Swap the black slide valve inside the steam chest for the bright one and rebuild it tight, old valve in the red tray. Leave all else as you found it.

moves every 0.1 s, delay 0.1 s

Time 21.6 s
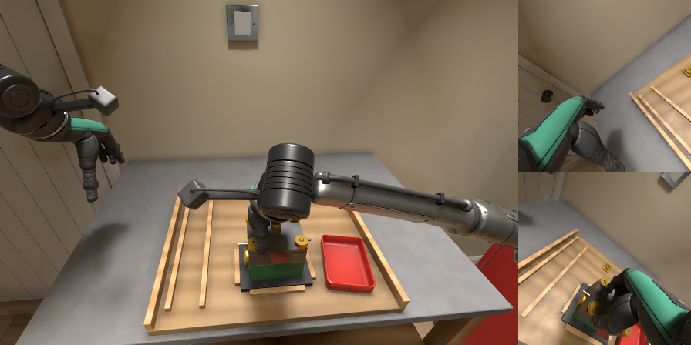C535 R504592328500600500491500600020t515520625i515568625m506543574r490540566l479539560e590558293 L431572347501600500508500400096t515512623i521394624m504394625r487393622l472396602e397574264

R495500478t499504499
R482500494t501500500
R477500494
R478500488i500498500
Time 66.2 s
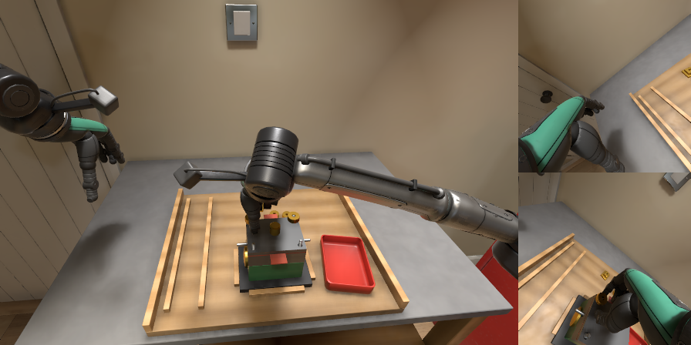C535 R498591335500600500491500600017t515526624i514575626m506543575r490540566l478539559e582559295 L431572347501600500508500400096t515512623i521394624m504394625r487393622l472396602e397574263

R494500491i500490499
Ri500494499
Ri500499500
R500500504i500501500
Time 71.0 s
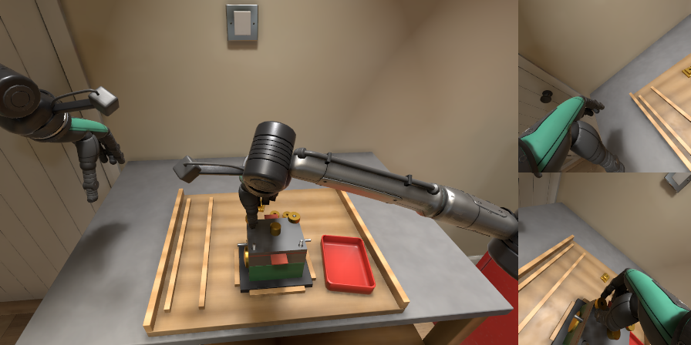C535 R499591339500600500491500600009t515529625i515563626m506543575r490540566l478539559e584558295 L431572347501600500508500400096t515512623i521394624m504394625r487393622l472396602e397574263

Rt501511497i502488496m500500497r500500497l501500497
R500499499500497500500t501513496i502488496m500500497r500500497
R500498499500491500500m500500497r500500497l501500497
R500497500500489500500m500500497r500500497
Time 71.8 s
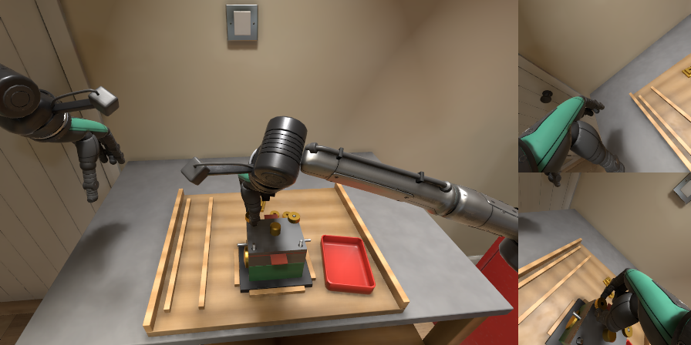C535 R500589339500600500477500597008t515530624i516562625m506544568r490540560l479540554e587557294 L431572347501600500508500400096t515512623i521394624m504394625r487393622l472396602e397574263

hold
Rm500500497l500501498
R500497500500501500500
R500494500500503500500m500501498r500501499l500501499
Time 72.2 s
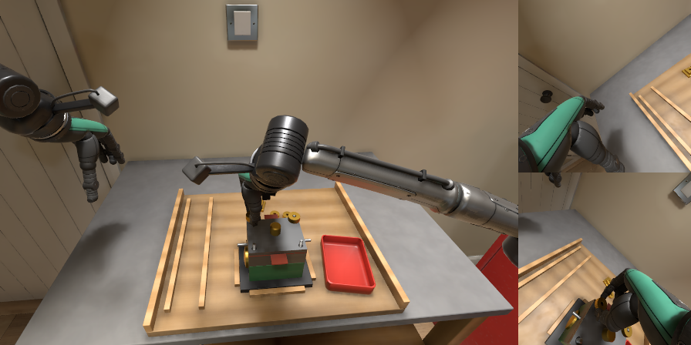C535 R500589339500600500477500597008t515530624i516562625m506544565r490541557l479540552e587557294 L431572347501600500508500400096t515512623i521394624m504394625r487393622l472396602e397574263

R502490502500504500500
R505487506
R512491516500502500500t502512497r499501499l500501500
R521502527500502500500
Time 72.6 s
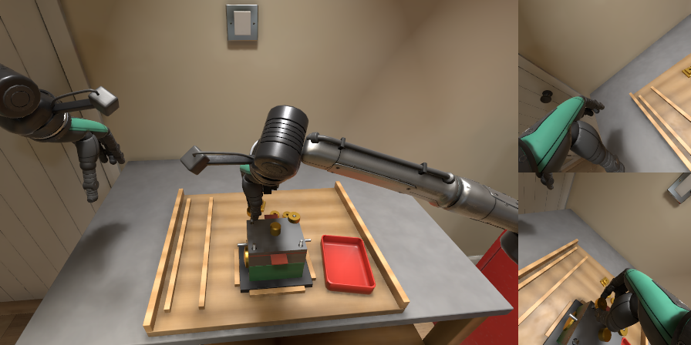C535 R501585341500600500481500598008t515530624i516562625m506545563r490542557l478541551e587555294 L431572347501600500508500400096t515512623i521394624m504394625r487393622l472396602e397574263

R527513534500503501500
R529521536500503500500
R527525535500503500500
R526528534500503500500e506505495
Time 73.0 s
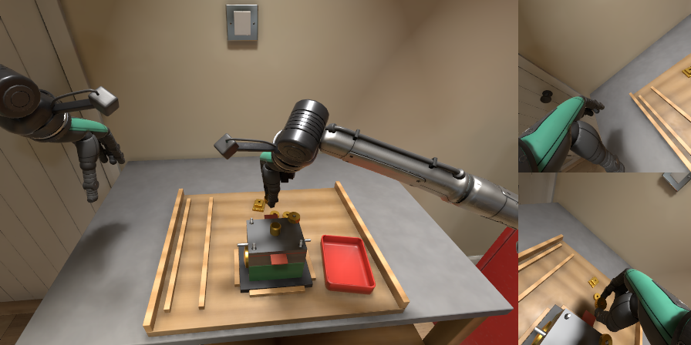C535 R512591355500600499485501599008t516530624i516562625m506545563r489542556l478542551e591558292 L431572347501600500508500400096t515512623i521394624m504394625r487393622l472396602e397574263

R525529533501503500500
R525530533501503500500
R524532530
R521531527501502500500
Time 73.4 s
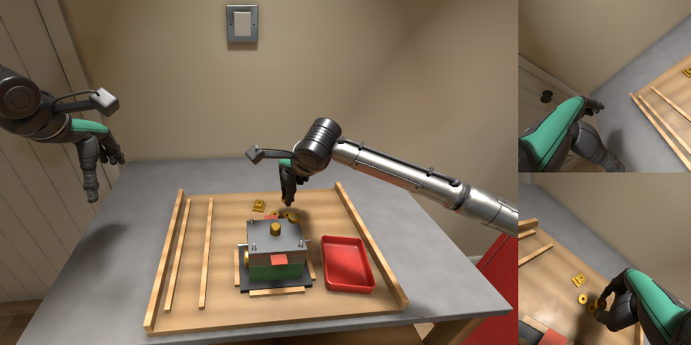C535 R522604369500600499489501599008t516530624i516562625m506545563r489542556l478542551e591561291 L431572347501600500508500400096t515512623i521394624m504394625r487393622l472396602e397574263

R515527520501502500500
R507522510
R502516503
R500510500
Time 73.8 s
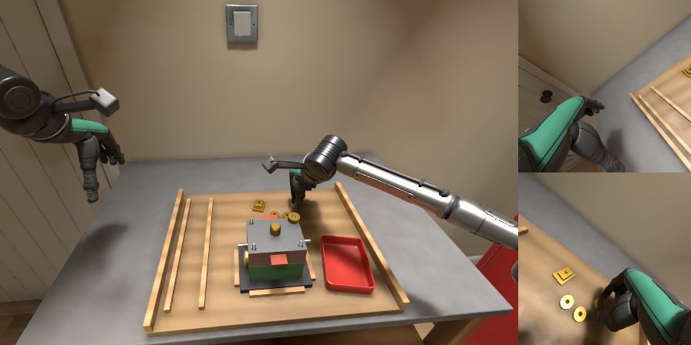C535 R528615376500600499491501600008t516530624i516562625m506545563r489542556l478542551e590564290 L431572347501600500508500400096t515512623i521394624m504394625r487393622l472396602e397574263

R500505500
hold
Rt500506499i500494499
Rt500499500i500500501
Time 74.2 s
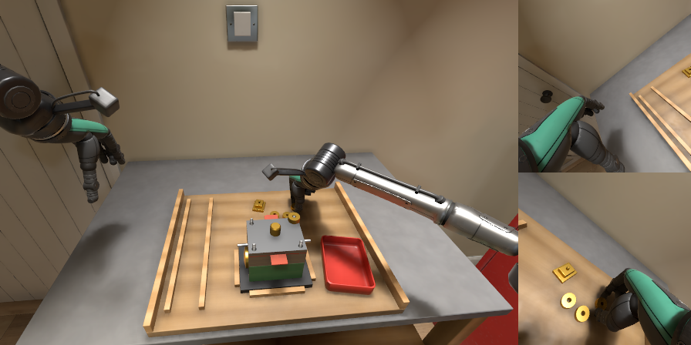C535 R528617376500600500491500600008t516530624i516562625m506545563r489542556l478542551e590565290 L431572347501600500508500400096t515512623i521394624m504394625r487393622l472396602e397574263

Ri500501500
Rt500498500i500501499
Rt500498500i500502499
Rt500497500i500503500
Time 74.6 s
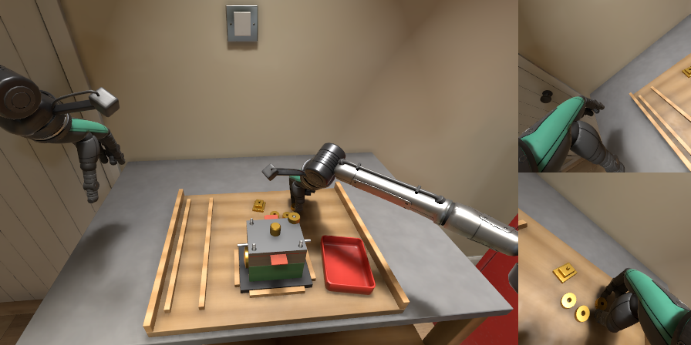C535 R528617376500600500491500600012t515527624i516564625m506545563r489542556l478542551e590565290 L431572347501600500508500400096t515512623i521394624m504394625r487393622l472396602e397574263

Rt500496500i500506500m500500502r500500503l501498502
Rm500499507r500499504l500499503
Rm500498508r501497504l501498506
Rt500499500m500499507r500499505
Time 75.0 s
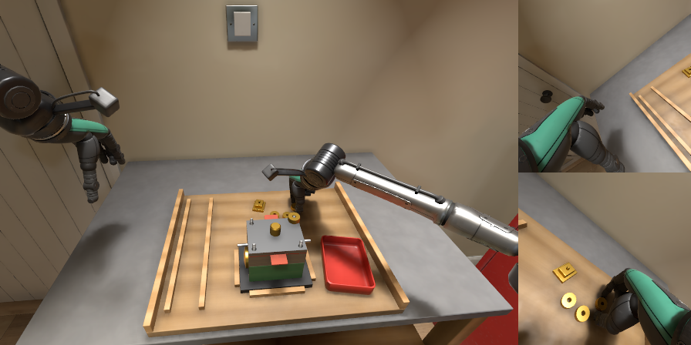C535 R528617376500600500491500600018t515524624i516570625m506543569r490541560l478540555e590565290 L431572347501600500508500400096t515512623i521394624m504394625r487393622l472396602e397574263

R500499499i500501500m500500504r500500504l500500503
R500498499r500501503l500500502
R500498500m500501502r500500502
Ri499500500r500500502
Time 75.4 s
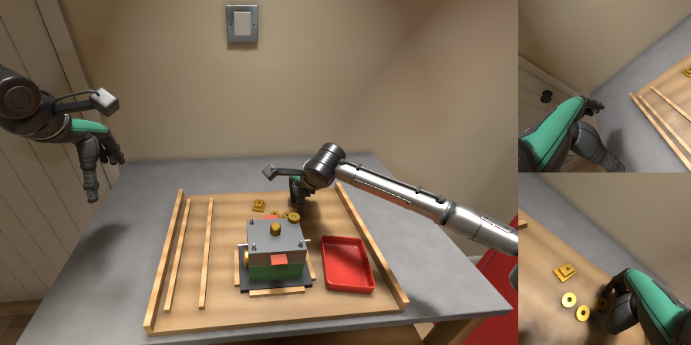C535 R528616376500600500491500600019t515523624i516571625m506543573r490541564l478539558e590565290 L431572347501600500508500400096t515512623i521394624m504394625r487393622l472396602e397574263

Rl501500501
Rr500500501
hold
R500494499
R500484499
R499475495i500499500e506489501
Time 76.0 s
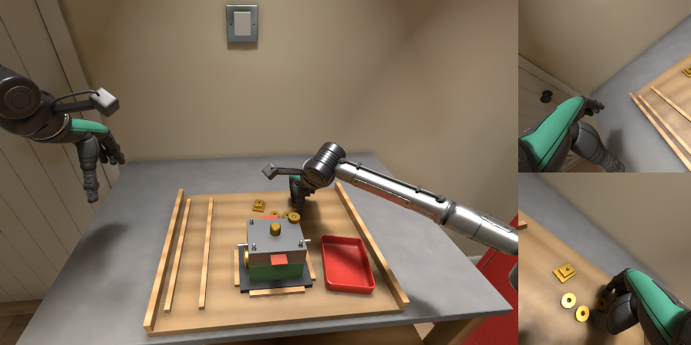C535 R528615376500600500491500600019t515523624i515571625m506544574r490541566l479539559e590564290 L431572347501600500508500400096t515512623i521394624m504394625r487393622l472396602e397574263

R497471487t500504500i501496500m500500499e509487500
R495468477t500502500i500499500m500499500
R494464469t500502500i500499500m500500501
R493462465t500506499i500494499m500500499r500500499l500500499
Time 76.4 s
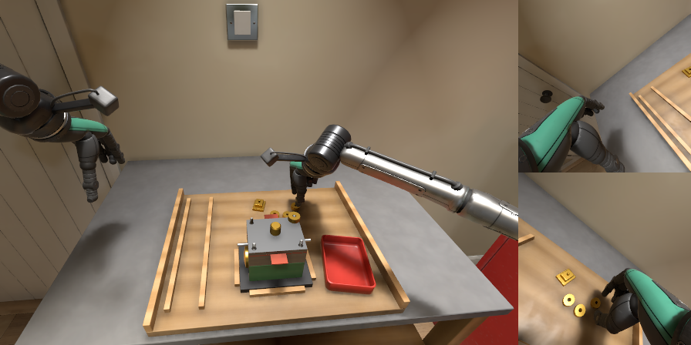C535 R526602369500600500491500600016t515525624i515569625m506543574r490541566l479539559e595559289 L431572347501600500508500400096t515512623i521394624m504394625r487393622l472396602e397574263

R493461464t499500500i500499500m500501500r500500501l500499500
R492466462t500505499i500496499m500500499r500500499l500500499
R491473457t500497501i500502501m500500501r500500501l500500501e509490496
R492483459e508492496
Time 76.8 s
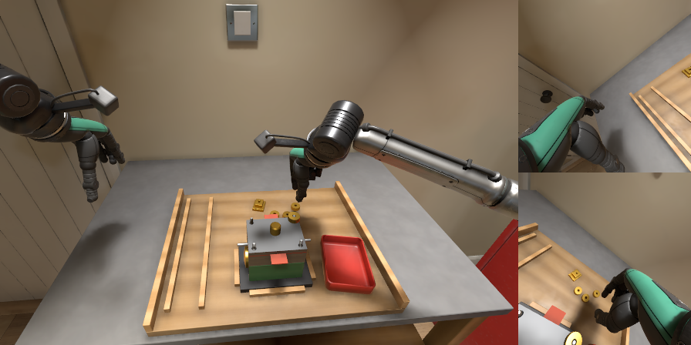C535 R523588354500600501491499600011t515529624i515566625m506544573r490540565l479539559e599555287 L431572347501600500508500400096t515512623i521394624m504394625r487393622l472396602e397574263

R493492465
R495498476t500499500
R497500488
hold
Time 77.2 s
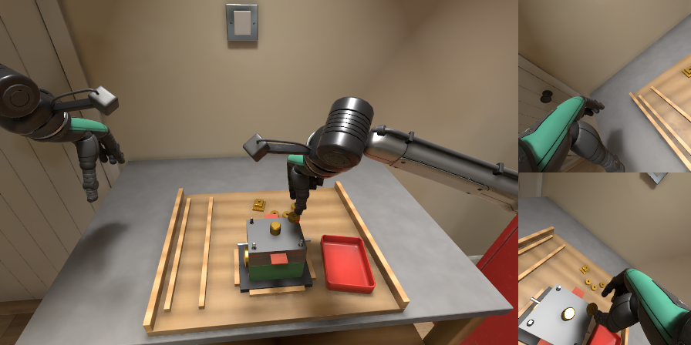C535 R520584341500600501491499600015t515526625i516569626m506543574r490540566l478539560e601554286 L431572347501600500508500400096t515512623i521394624m504394625r487393622l472396602e397574263

R500500500
hold
R500504500
R500512500
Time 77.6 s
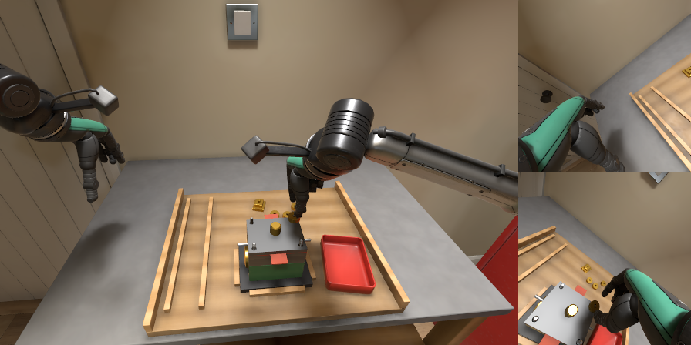C535 R520585341500600500491500600015t515526624i516569626m506543574r490540566l478539560e601554286 L431572347501600500508500400096t515512623i521394624m504394625r487393622l472396602e397574263

R500517500
R500516500
R500510498
R501505495
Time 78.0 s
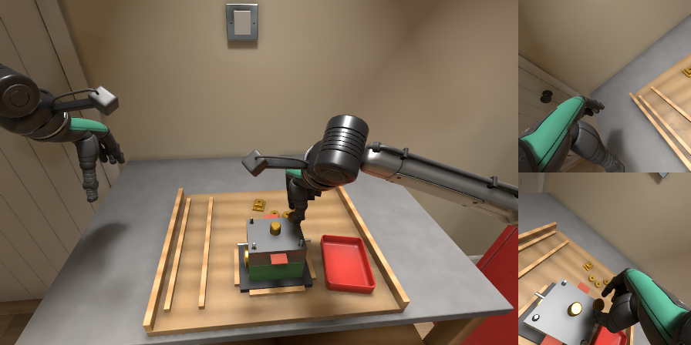C535 R520591341500600500491500600015t515526624i516569626m506543574r490540566l478539560e601556285 L431572347501600500508500400096t515512623i521394624m504394625r487393622l472396602e397574263

R496501490
R489500483
R485500493i500498499
R487500517i500493499
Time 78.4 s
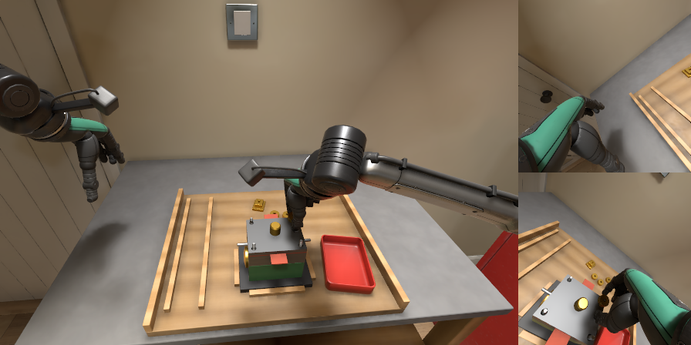C535 R519591337500600500491500600018t515526624i515574626m506544574r490540566l478539560e601557285 L431572347501600500508500400096t515512623i521394624m504394625r487393622l472396602e397574263

R497499527i500494499
R512499513i500498500e507496496
R521500504i499500500e517494489
R524499510i500501500
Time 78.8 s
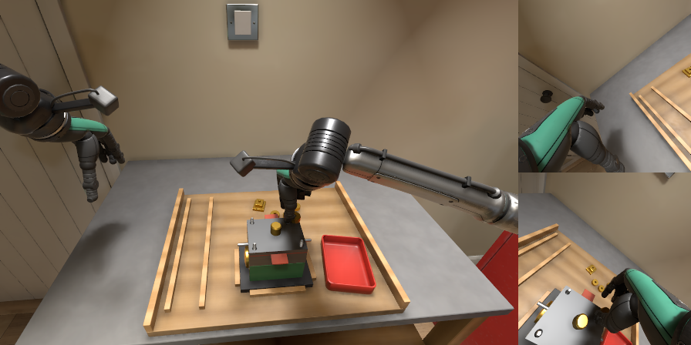C535 R518592343500600500490500600015t519525625i515567625m506544574r490540566l478539560e600556286 L431572347501600500508500400096t515512623i521394624m504394625r487393622l472396602e397574263

R521499505t494503499
R516500483t493510499
R502501474t497509499
R488500487t500502500
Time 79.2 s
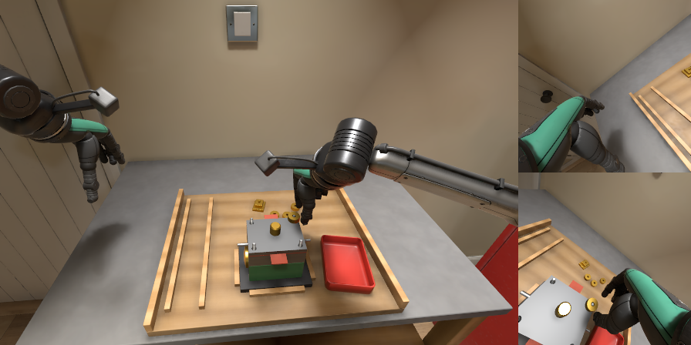C535 R525592342500600500491500600016t514524624i515568625m506544574r490540566l478539560e605556283 L431572347501600500508500400096t515512623i521394624m504394625r487393622l472396602e397574263

R479499495t502499500
R477499489
R480500495
R486500518i501492499
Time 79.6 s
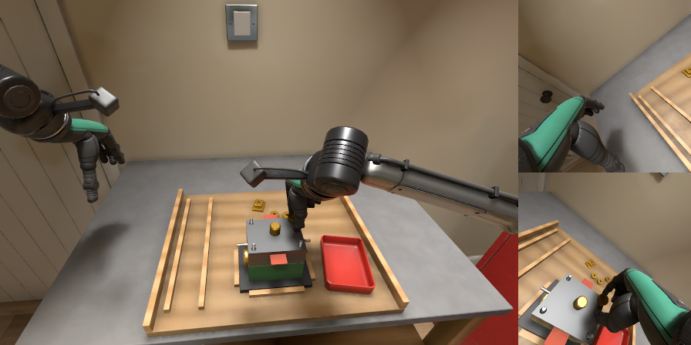C535 R519592337500600500491500600018t515526624i514575626m506544574r490540566l478539560e601557285 L431572347501600500508500400096t515512623i521394624m504394625r487393622l472396602e397574263

R498499526i500494499
R512499512i500499500
R521500504e517495489
R524500510
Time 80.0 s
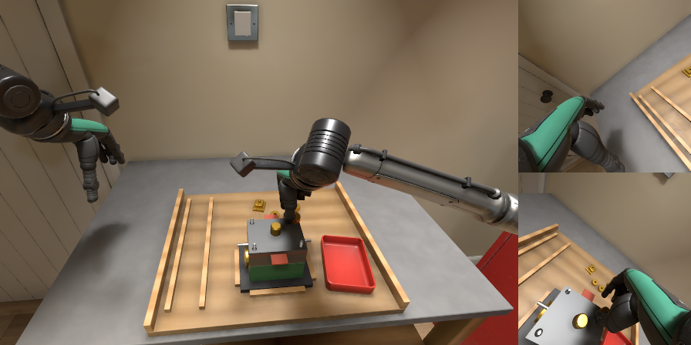C535 R518592343500600500490500600015t519525625i515567625m506544574r490540566l478539560e600557286 L431572347501600500508500400096t515512623i521394624m504394625r487393622l472396602e397574263

R522500505t494503499
R516501483t494510499
R502501474t497509499
R487499487t500502500
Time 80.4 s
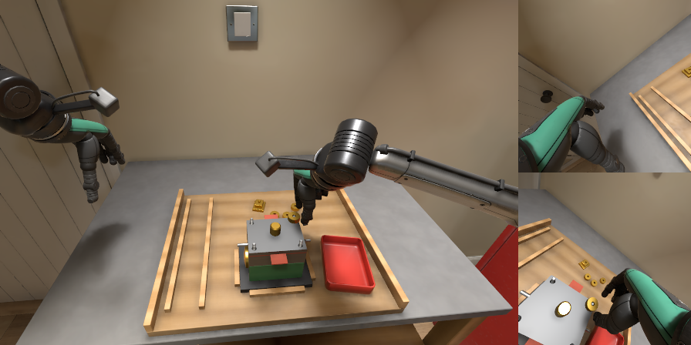C535 R525592340500600500491500600015t514526624i515568625m506544574r490540566l478539560e605556281 L431572347501600500508500400096t515512623i521394624m504394625r487393622l472396602e397574263

R478499496t501499500
R476499489
R480500495
R487500517i501492499
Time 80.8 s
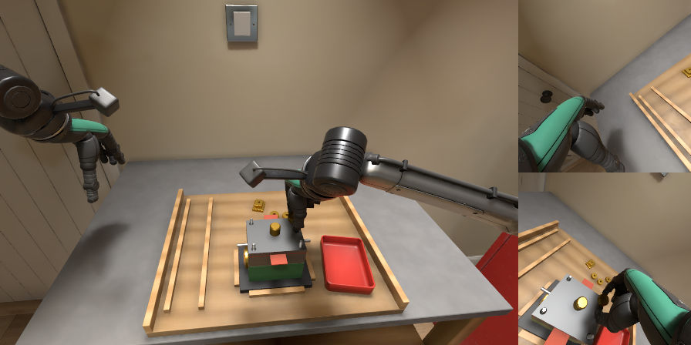C535 R517592336500600500491500600017t515526624i515574626m506544574r490540566l478539560e600558286 L431572347501600500508500400096t515512623i521394624m504394625r487393622l472396602e397574263

R499499527e492496507
R513499513i500499500
R521500504
R524500510
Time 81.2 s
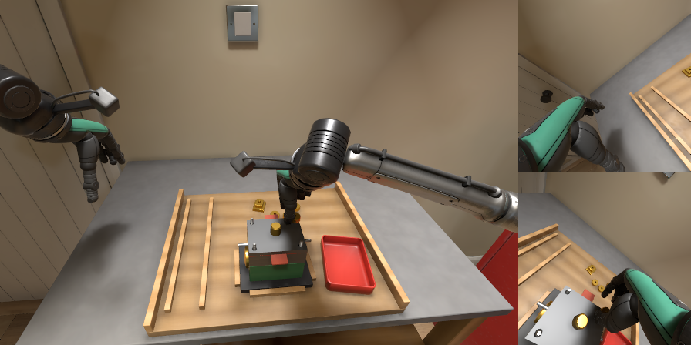C535 R518592343500600500490500600015t519525625i515567625m506544574r490540566l478539560e600557286 L431572347501600500508500400096t515512623i521394624m504394625r487393622l472396602e397574263

R521500505t494503499
R516500483t494510499
R502500473t497509499
R488499487t500502500
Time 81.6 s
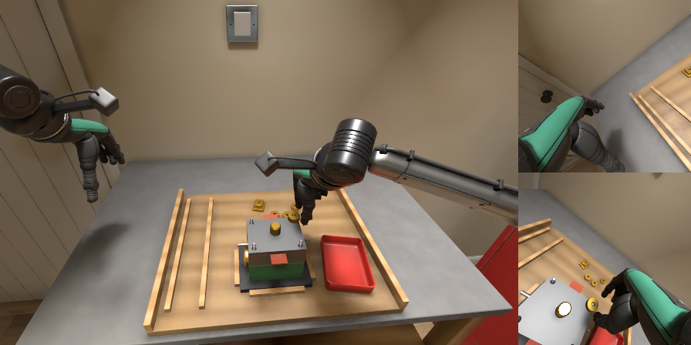C535 R525592340500600500491500600015t514526624i515567625m506544574r490540566l478539560e605556281 L431572347501600500508500400096t515512623i521394624m504394625r487393622l472396602e397574263

R479499496
R476500489t502499500
R480500494t501499500
R486500517i501493499e485498512
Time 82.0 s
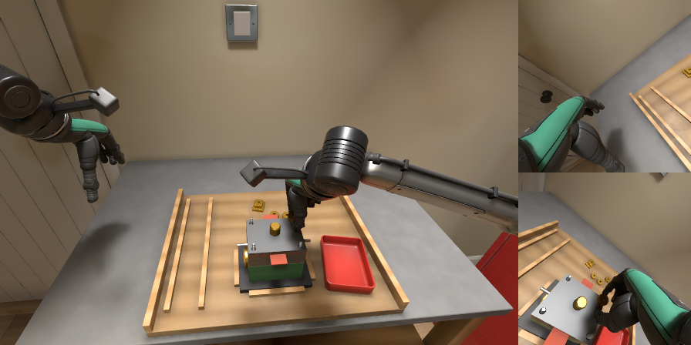C535 R517592336500600500491500600017t515527624i515574626m506544574r490540566l478539560e600558286 L431572347501600500508500400096t515512623i521394624m504394625r487393622l472396602e397574263

R493499529i500495499
R497500519i500499500
R500500506
hold
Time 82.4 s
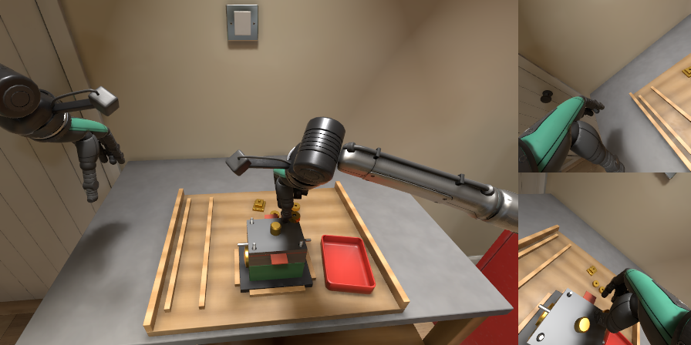C535 R515592345500600500491500600014t515526624i515567625m506544574r490540566l478539560e596557289 L431572347501600500508500400096t515512623i521394624m504394625r487393622l472396602e397574263

hold
hold
R510500495
R520500494
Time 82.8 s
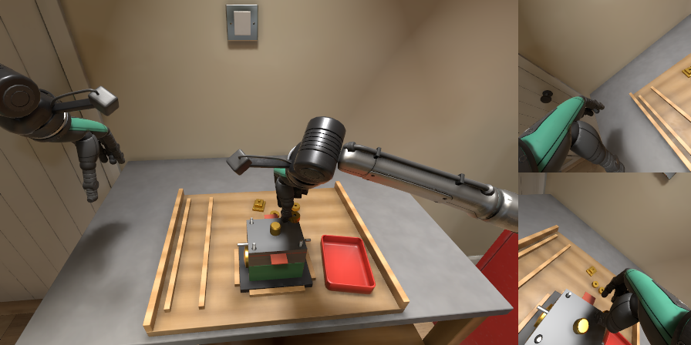C535 R515592345500600500491500600014t515526624i515568626m506544574r490540566l478539560e597557288 L431572347501600500508500400096t515512623i521394624m504394625r487393622l472396602e397574263

R524499503
R523500511
R518500496t494506499
R510500476t496510499
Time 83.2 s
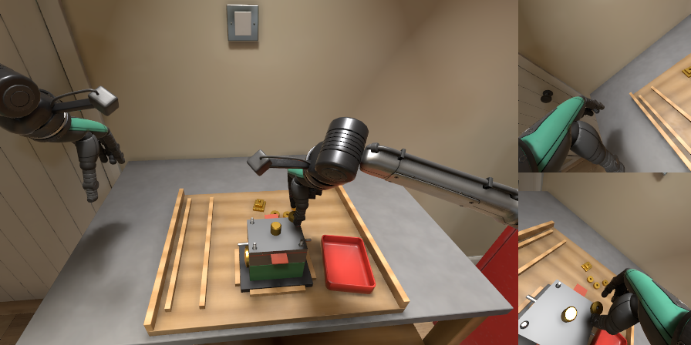C535 R524592346500600500491500600020t516520625i515568626m506544574r490540566l478539560e604556284 L431572347501600500508500400096t515512623i521394624m504394625r487393622l472396602e397574263

R494500478t499504500
R482499493t501500500
R477500494e484500513
R477500489
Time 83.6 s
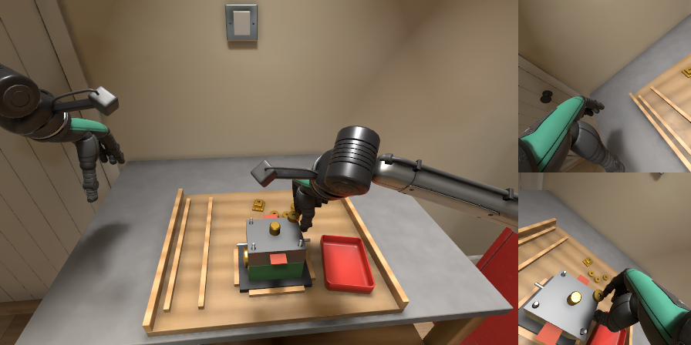C535 R522591339500600500491500600015t514527625i515570626m506544574r490540566l478539560e603557284 L431572347501600500508500400096t515512623i521394624m504394625r487393622l472396602e397574263

R482500505i501494499
R491500526i500492499
R506499522i500497499
R518500506i499500500
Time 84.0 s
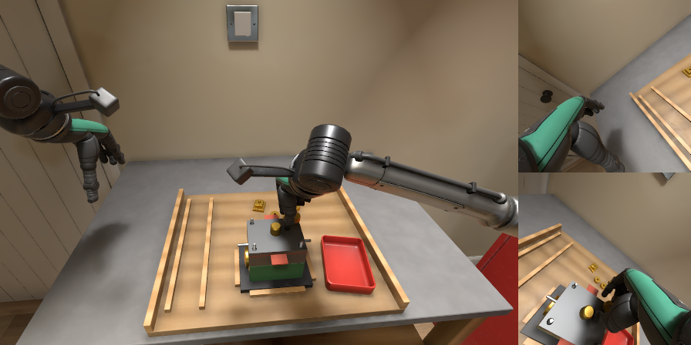C535 R516592344500600500491500600014t515526624i515567625m506544574r490540566l478539560e598557288 L431572347501600500508500400096t515512623i521394624m504394625r487393622l472396602e397574263

R523500505i500501500
R523500511
R519500496t493505499
R511500476t495510498e517496487
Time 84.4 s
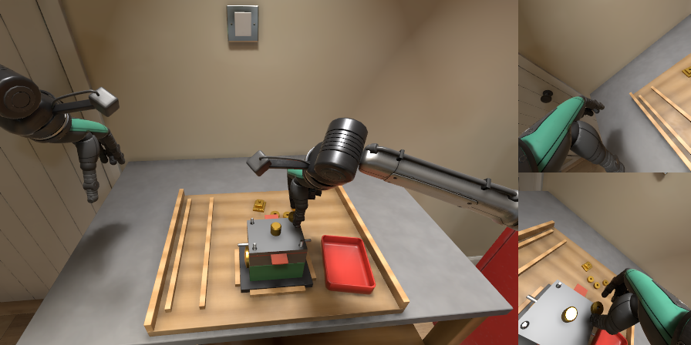C535 R524592346500600500491500600021t516519625i515568625m506544574r490540566l478539560e604557284 L431572347501600500508500400096t515512623i521394624m504394625r487393622l472396602e397574264

R495500478t499505499
R482499493t501501500
R476499494
R477500489
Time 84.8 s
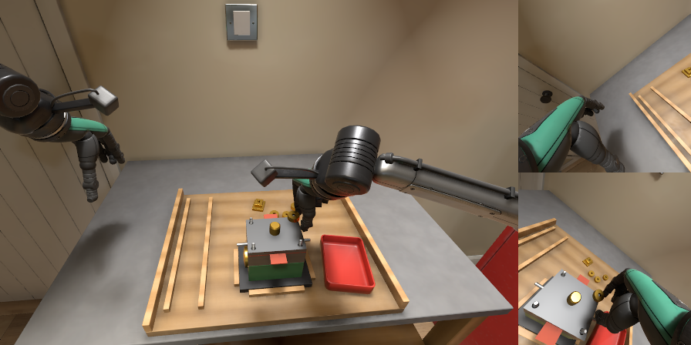C535 R522591339500600500491500600014t514527624i514570626m506544574r490540566l478539560e603556284 L431572347501600500508500400096t515512623i521394624m504394625r487393622l472396602e397574263

R483500505t501499500i501494499
R491500526i501492499
R506500522i500497500
R518500506i500499500
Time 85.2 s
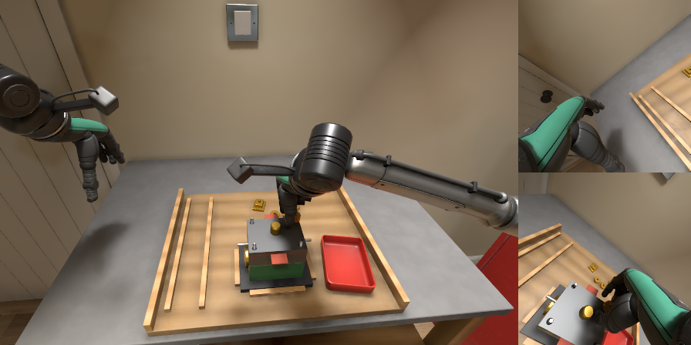C535 R516591343500600500491500600014t515526624i515567625m506544574r490540566l478539560e597557288 L431572347501600500508500400096t515512623i521394624m504394625r487393622l472396602e397574263

R523500505i500501500e517495489
R523500511
R519500496t494506499
R511500475t495510499
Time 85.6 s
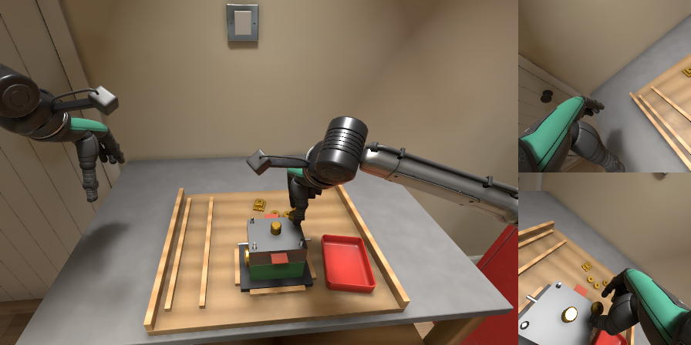C535 R523591345500600500491500600023t518517625i515568625m506544574r490540566l478539560e602556285 L431572347501600500508500400096t515512623i521394624m504394625r487393622l472396602e397574264

R495501478t499505500
R482499494t501501500
R476499494t501499500
R477500489t501499500
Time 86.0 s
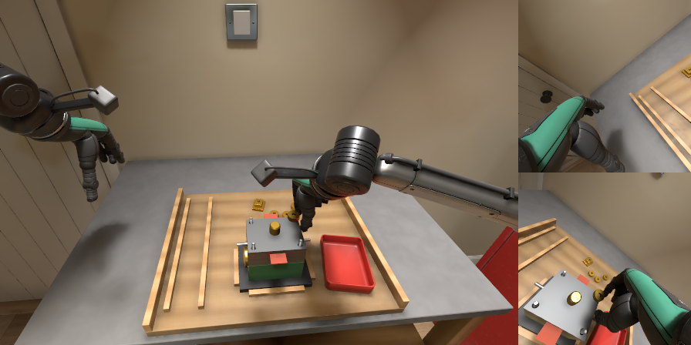C535 R521591339500600500491500600015t514527624i514571626m506544574r490540566l478539560e602557285 L431572347501600500508500400096t515512623i521394624m504394625r487393622l472396602e397574263

R483500505i501494499
R492499526i501492499e486497510
R506499522i500497500e499495502
R518500506i499500500
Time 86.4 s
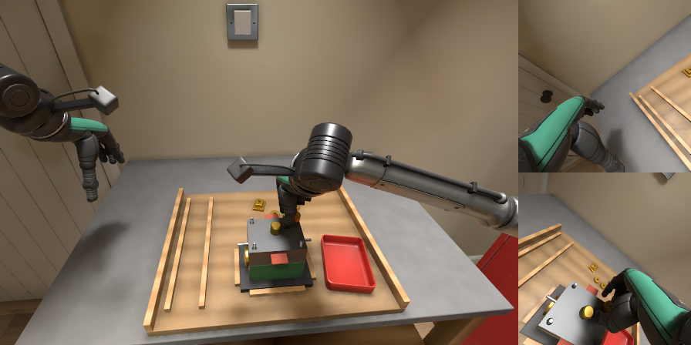C535 R516592344500600500491500600014t515526624i516567625m506544574r490540566l478539560e598557288 L431572347501600500508500400096t515512623i521394624m504394625r487393622l472396602e397574263

R523501505
R523499511i500501500
R519500495t493506499
R511500476t495510498
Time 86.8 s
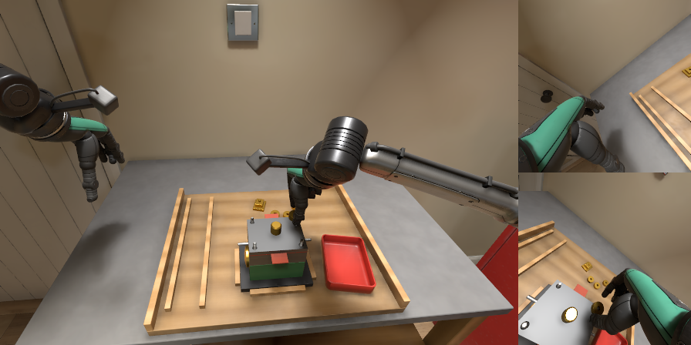C535 R523591345500600500491500600023t518517625i515568625m506544574r490540566l478539560e602556285 L431572347501600500508500400096t515512623i521394624m504394625r487393622l472396602e397574264

R495501478t499505499
R482499494t501501500
R476499494
R478500486t501499501
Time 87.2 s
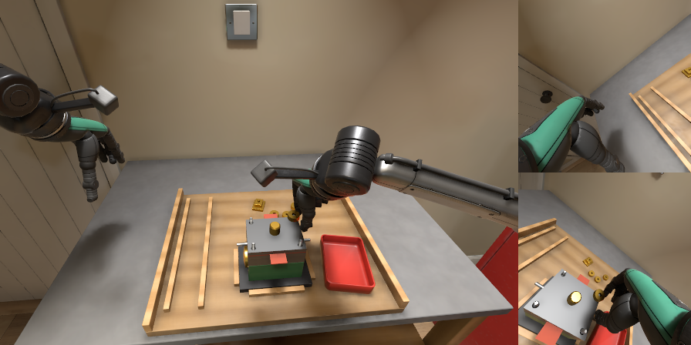C535 R521591339500600500491500600015t514527624i514571626m506544574r490540566l478539560e601557285 L431572347501600500508500400096t515512623i521394624m504394625r487393622l472396602e397574263

R486500485i501494499
Ri501491499
hold
Ri499499500
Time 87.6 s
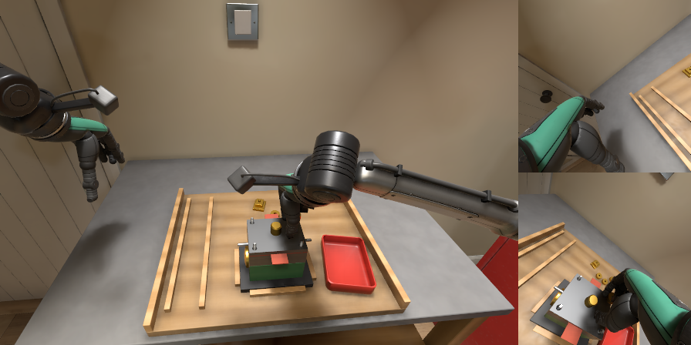C535 R516591335500600500491500600014t515526625i516567625m506544574r490540566l478539560e600558286 L431572347501600500508500400096t515512623i521394624m504394625r487393622l472396602e397574263

Ri499501500
hold
R498499510i500502500e497496503
R496499529e489496509
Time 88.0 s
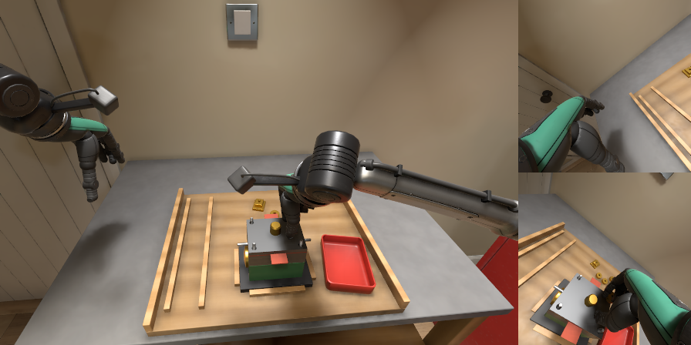C535 R516591335500600500491500600014t515526625i515567625m506544574r490540566l478539560e600557286 L431572347501600500508500400096t515512623i521394624m504394625r487393622l472396602e397574263

R500500531e492497506
R512501513
R521499503
R524499510t498501499
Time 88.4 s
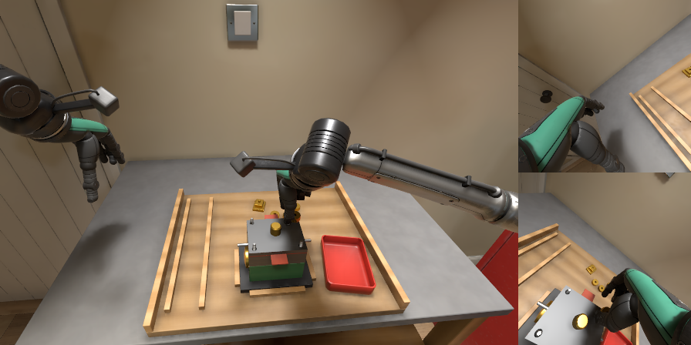C535 R518592343500600499490501600016t519524625i515568625m506544574r490540566l478539560e601557286 L431572347501600500508500400096t515512623i521394624m504394625r487393622l472396602e397574263

R521500505t494503498
R516500483t494510498
R502501473t498509498
R487499487t500502500
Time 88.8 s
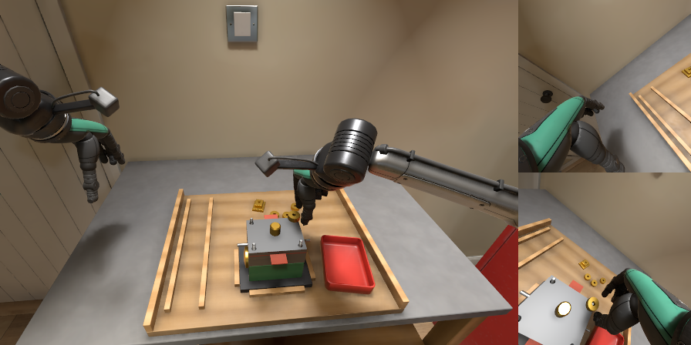C535 R525592340500600500491500600015t514526624i515568625m506544574r490540566l478539560e605556281 L431572347501600500508500400096t515512623i521394624m504394625r487393622l472396602e397574263

R478499496
R477500490t501498501i500499500
R480500495
R487500517i501493499e485498512
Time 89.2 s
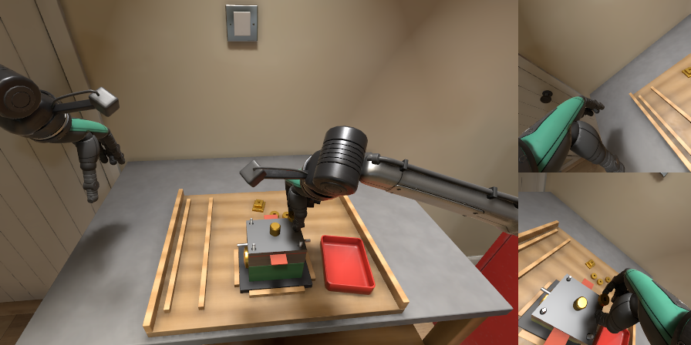C535 R517592337500600500491500600017t514526624i515572626m506544574r490540566l478539560e600558286 L431572347501600500508500400096t515512623i521394624m504394625r487393622l472396602e397574263

R499499526
R513500513i500499500
R521500504
R523499510
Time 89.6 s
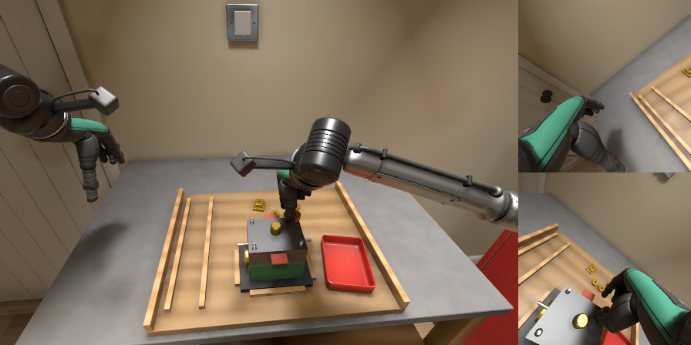C535 R519592343500600500491500600017t517523625i515567625m506544574r490540566l478539560e600557286 L431572347501600500508500400096t515512623i521394624m504394625r487393622l472396602e397574263

R520500505t498505499
R514501482t499509498
R501501472t501505499
R487499486t501501500
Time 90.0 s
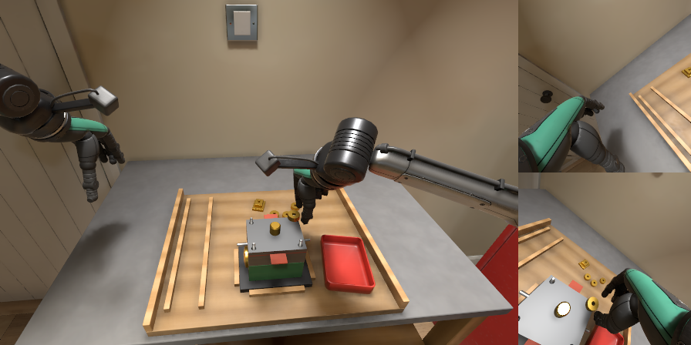C535 R525592342500600500491500600015t515525624i515568625m506544574r490540566l478539560e604556282 L431572347501600500508500400096t515512623i521394624m504394625r487393622l472396602e397574263

R479499496
R477500490i500499500e485500512
R481500495t500499500i501495499
R488500518i501493499
